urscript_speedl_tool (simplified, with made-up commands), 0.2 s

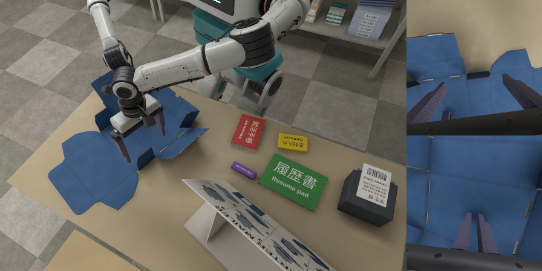R -256 806 623, 21 96 -21, -70 29 65, 14. L -227 713 446, -7 100 -5, -68 -8 -73, 128. Base. Camera 823, -5 83 55, 100 6 0

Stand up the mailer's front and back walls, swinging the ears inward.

right: speedl(in_tool([0.000, 0.000, 0.000, 0.00, 0.00, 0.00]), a=5)
right: rq_move(226)
left: speedl(in_tool([-0.001, 0.017, 0.004, 0.00, 0.00, 0.00]), a=5)
left: rq_move(1)
set_base([0.000, 0.000, 0.00])
